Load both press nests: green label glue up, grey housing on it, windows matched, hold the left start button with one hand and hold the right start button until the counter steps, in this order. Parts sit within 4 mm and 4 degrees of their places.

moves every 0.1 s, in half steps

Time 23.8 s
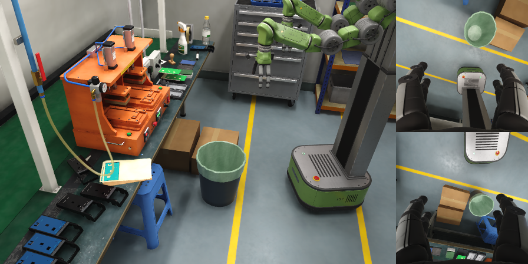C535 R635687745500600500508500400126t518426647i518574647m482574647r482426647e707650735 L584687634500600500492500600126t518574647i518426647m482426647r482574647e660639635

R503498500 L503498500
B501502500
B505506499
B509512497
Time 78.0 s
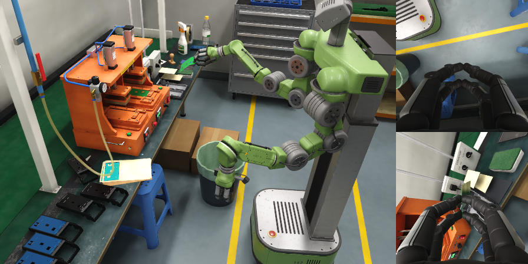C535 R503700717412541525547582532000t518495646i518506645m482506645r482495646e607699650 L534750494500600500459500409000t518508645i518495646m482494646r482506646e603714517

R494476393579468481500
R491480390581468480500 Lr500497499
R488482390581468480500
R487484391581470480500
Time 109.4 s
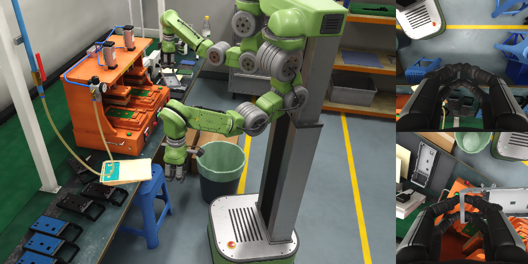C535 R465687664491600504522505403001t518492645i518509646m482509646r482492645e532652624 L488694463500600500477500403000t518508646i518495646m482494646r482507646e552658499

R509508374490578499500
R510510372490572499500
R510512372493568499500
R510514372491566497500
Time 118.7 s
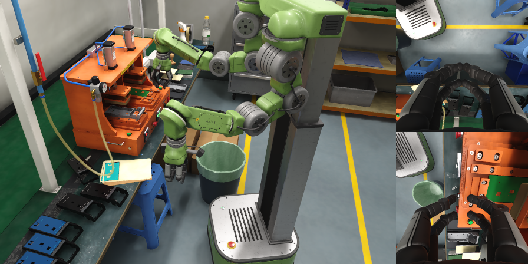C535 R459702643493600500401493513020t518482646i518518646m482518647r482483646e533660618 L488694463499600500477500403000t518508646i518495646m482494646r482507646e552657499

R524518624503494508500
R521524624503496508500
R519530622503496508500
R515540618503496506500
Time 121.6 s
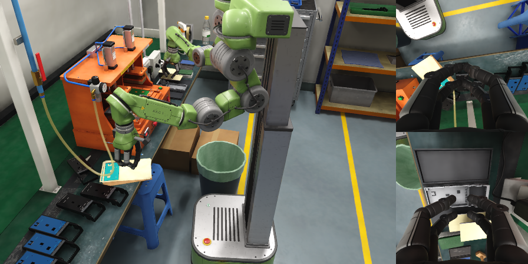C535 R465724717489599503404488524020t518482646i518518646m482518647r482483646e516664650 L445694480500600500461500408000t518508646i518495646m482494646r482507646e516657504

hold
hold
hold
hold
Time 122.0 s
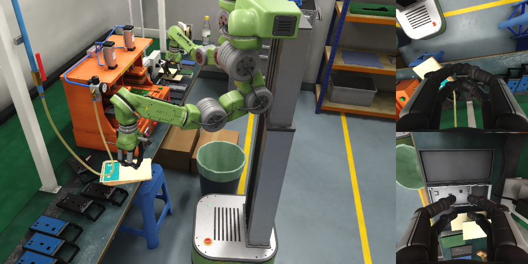C535 R467722716488599503404488524020t518482646i518518646m482518647r482483646e516664650 L448694480499600500461500408000t518508646i518495646m482494646r482507646e516657504

hold
hold
hold
hold
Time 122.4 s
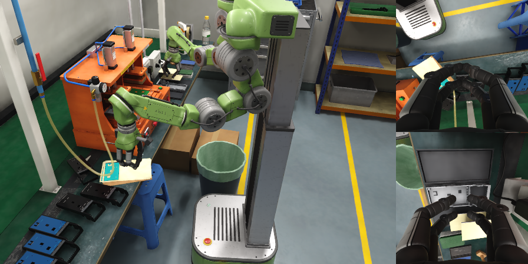C535 R466723716488599503404488524020t518482646i518518646m482518647r482483646e516664650 L447694480499600500461500408000t518508646i518495646m482494646r482507646e516657504

hold
hold
hold
hold
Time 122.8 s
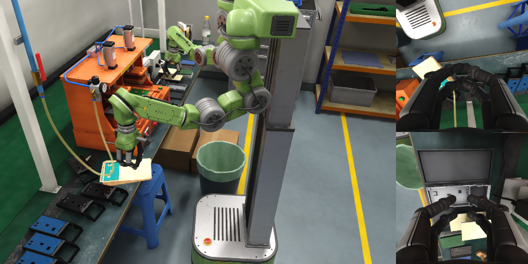C535 R466723716488599503404488524020t518482646i518518646m482518647r482483646e516664650 L447694480500600500461500408000t518508646i518495646m482494646r482507646e516657504

hold
hold
hold
R496506502e496490504
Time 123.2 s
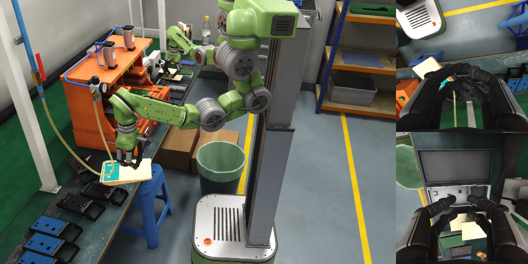C535 R466723716488599503404488524020t518482646i518518646m482518647r482483646e516664650 L447694480499600500461500408000t518508646i518495646m482494646r482507646e516657504

R490516505
R485530508
R480542509500498500500
R482546510
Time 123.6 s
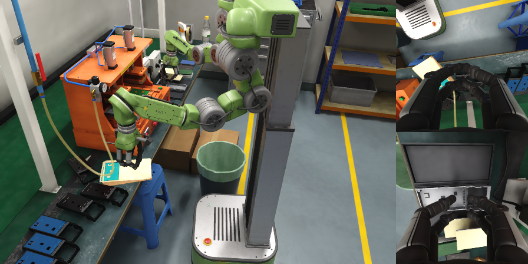C535 R462731718489599502403488523020t518482646i518518646m482518647r482483646e513663653 L447694480499600500461500408000t518508646i518495646m482494646r482507646e516657504

R486548506
R494544503
R501536499
R510524495
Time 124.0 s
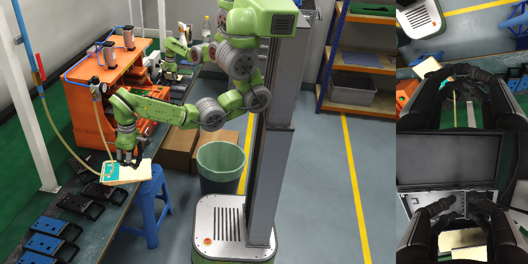C535 R461740719488599502403488523020t518482646i518518646m482518647r482483646e511664655 L447694480499600500461500408000t518508646i518495646m482494646r482507646e516657504

R515514495
R521506495
R525502494i500499500
R525502491
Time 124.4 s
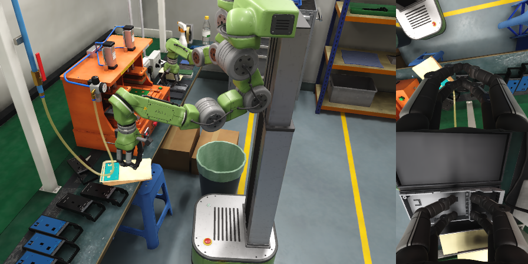C535 R464741719488599503403487523025t518482646i518523647m482523648r482483646e513666653 L447694480500600500461500408000t518508646i518495646m482494646r482507646e516657504

R524504492i500494499m500494498
Ri500490498m500490497
R514504494i500487497m500487497
R507504496i500485496m500484496
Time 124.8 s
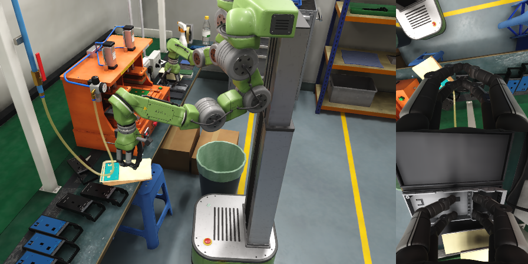C535 R465741718487599503404487523029t518482646i518527648m482527648r482483646e515667652 L447694480500600500461500408000t518508646i518495646m482494646r482507646e516657504

R503502497i500483496m500483496
R500494497i500483495m500482495
R500484497i500483495m500483495
R501470499i500485495m500485495
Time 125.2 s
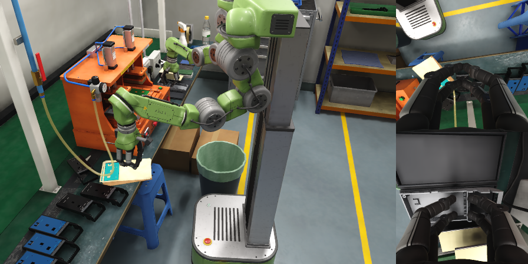C535 R463739719488599503403487523018t518482646i518516646m482517646r482483646e514666653 L447694480500600500461500408000t518508646i518495646m482494646r482507646e516657504

R499460499500500500500i500488497m500488496
R486456500500500503500
R470460505500500506500i500496499m500496498
R458468510502500507500i500505502m500505502
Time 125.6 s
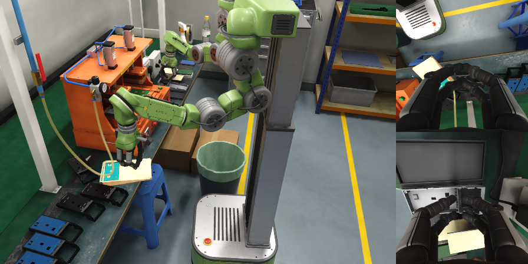C535 R460731720486599503404485523009t518482646i518507643m482507643r482483646e512663654 L448694480499600500461500408000t518508646i518495646m482494646r482507646e516657504

R455482510502500507500i500510503m500509504
R463488507m500509503
R477492504502500504500i500506501
R490494502
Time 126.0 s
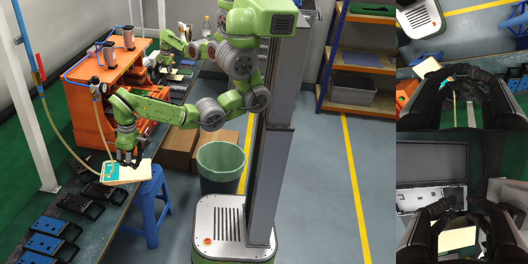C535 R451729722482598504404481523019t518482646i518517646m482517646r482483646e508659657 L447694480500600500461500408000t518508646i518495646m482494646r482507646e516657504

Rm500502500
hold
hold
hold
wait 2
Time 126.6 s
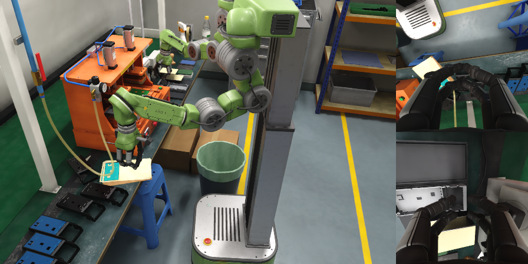C535 R451729722481598504404481522019t518482646i518518646m482518646r482483646e508660657 L447694480500600500461500408000t518508646i518495646m482494646r482507646e516657504

R499502499
R493510499
R489520500500498500500
R489528500
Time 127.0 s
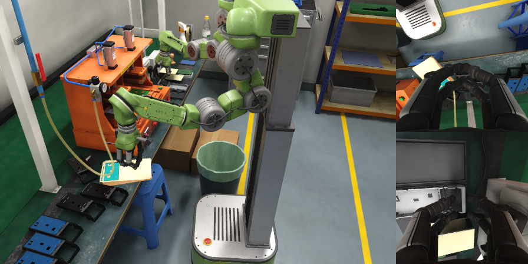C535 R450730722481598504404481522019t518482646i518518646m482518646r482483646e507659658 L447694480499600500461500408000t518508646i518495646m482494646r482507646e516657504

R492530500
R493528499
R496518499
R499510499
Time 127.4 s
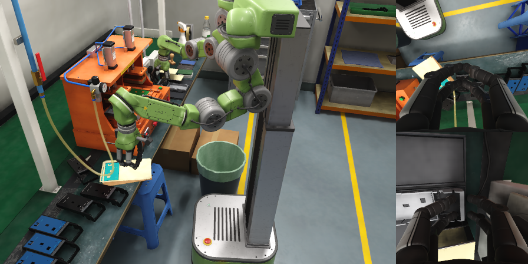C535 R448737722482598504404481522019t518482646i518518646m482518646r482483646e505659659 L447694480500600500461500408000t518508646i518495646m482494646r482507646e516657504

hold
R501500499
hold
hold
Rt500502500i500498500m500498500r500502500
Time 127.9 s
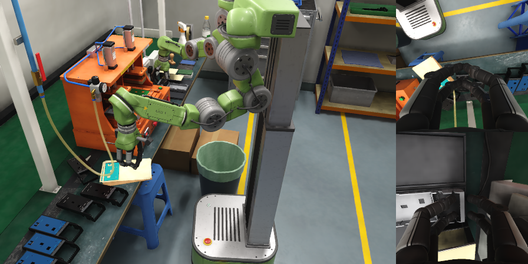C535 R448738722481598504404481522019t518482646i518518646m482518646r482483646e505659659 L447694480499600500461500408000t518508646i518495646m482494646r482507646e516657504

Rt500504500i500496500m500496500r500504500
hold
Rt500504500i500496500m500496500r500504500
Rt500504500i500496500m500496500r500504500
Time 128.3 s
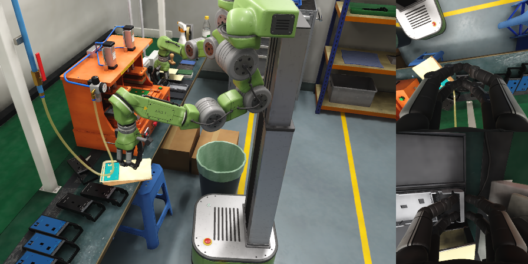C535 R447738722481598504404481522010t518487646i518513646m482514646r482487646e505659660 L447694480500600500461500408000t518508646i518495646m482494646r482507646e516657504

Rt500504500i500496500m500496500r500504500
Rt500504500i500496500m500496500r500504500
Rt500499500i500500501m500496500r500504500
Rt500504498i500492497m500493497r500507497
Rt500514493i500478489m500479489r500520489
Rt500523488i500468480m500468480r500532480
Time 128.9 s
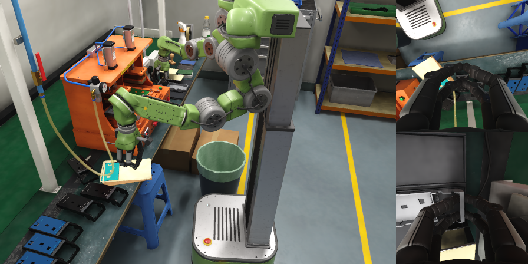C535 R447738722482598504404481522003t518490646i518510646m482510646r482491646e505659660 L447694480499600500461500408000t518508646i518495646m482494646r482507646e516657504

Rt500523487i500467478m500467478r500533478
R501496499m500467479r500532479
R501490499r500532480
R501484499
